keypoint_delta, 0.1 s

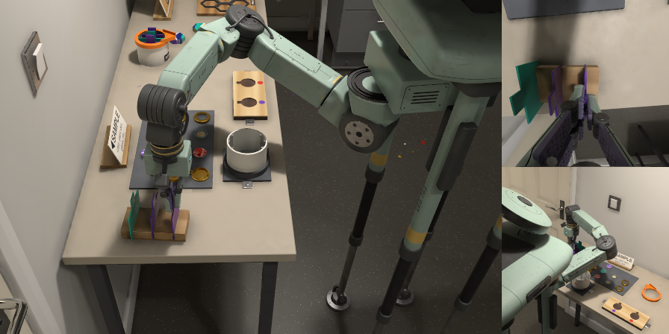R -143 789 731, 0 100 0, 100 0 -5, 2. Base. Camera 886, 2 69 73, 100 -2 0

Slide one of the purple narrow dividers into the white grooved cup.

R500492500504500500496500500 B500500500
